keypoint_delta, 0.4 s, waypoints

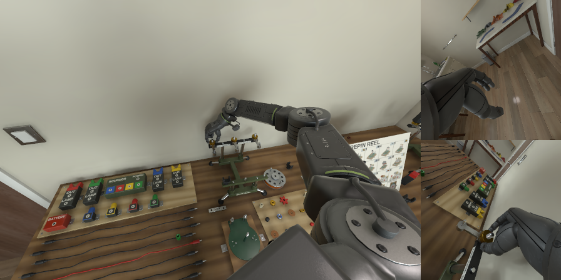R 10 522 546, 0 100 0, -100 0 -7, 14, tips 12 20 105, 12 57 106, 5 37 63, -8 34 55, -18 33 50. L -800 434 -72, 0 100 -1, 82 0 57, 44, tips 12 -11 105, 20 -67 105, 6 -68 105, -8 -34 55, -18 -33 50. Base. Head -30 43. Camera 1543, 0 68 73, 100 0 0

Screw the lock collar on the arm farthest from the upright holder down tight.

R500500499484501488518501513t502519494i503481493m500500497r500500497l501500498 L500500500503500503496500498t500500500i500500500m500500500r500500500l500500500 B500500500 E500500
